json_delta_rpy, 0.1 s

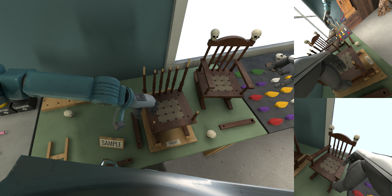R 525 -444 1048, -8 42 -90, 98 18 -1, 39, tips 15 9 124, 15 84 125, 6 44 75. L 351 42 968, 0 -1 -100, -52 85 -1, 39, tips 15 -20 124, 23 -74 126, 7 -74 125. Base. Camera 106 8 1459, 54 6 -84, 11 -99 0

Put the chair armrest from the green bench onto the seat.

{"left": {"position": {"x": -2.1, "y": 14.2, "z": -16.4}, "rotation": {"roll": 0.0, "pitch": 0.1, "yaw": -1.8}, "grip": 0.42}}
